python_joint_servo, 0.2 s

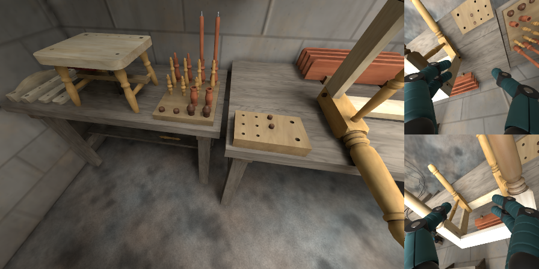R joints 94 61 -56 76 83 -101 -50, 585 -292 1103, 19 -6 -98, 11 99 -4, 72, tips 0 -45 146, 12 43 146, -12 44 146. L joints 102 27 -49 55 71 -103 -51, 614 52 1100, 20 -3 -98, 11 99 0, 71, tips 0 45 145, 12 -44 146, -12 -44 147. Torso joints 475. Base. Head 34 48. Camera 173 45 1025, 55 38 -74, 56 -83 0
right.servo_j([1.648, 1.070, -0.979, 1.324, 1.456, -1.769, -0.866])
right.gripper.move(0.072)
right.move_thumb(0.000, -0.045, 0.146)
right.move_index(0.012, 0.043, 0.146)
right.move_middle(-0.012, 0.044, 0.146)
left.servo_j([1.774, 0.471, -0.850, 0.960, 1.234, -1.802, -0.895])
left.gripper.move(0.071)
left.move_thumb(0.000, 0.045, 0.145)
left.move_index(0.012, -0.044, 0.146)
left.move_middle(-0.012, -0.044, 0.147)
torso.move(0.475)
base.move(0.000, 0.000, 0.000)
head.move(0.598, 0.838)

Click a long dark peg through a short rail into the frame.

right.servo_j([1.648, 1.069, -0.979, 1.323, 1.456, -1.769, -0.867])
right.move_index(0.012, 0.044, 0.146)
left.servo_j([1.774, 0.470, -0.850, 0.959, 1.233, -1.801, -0.896])
left.gripper.move(0.072)
left.move_index(0.012, -0.045, 0.146)
base.move(0.000, 0.015, -0.016)
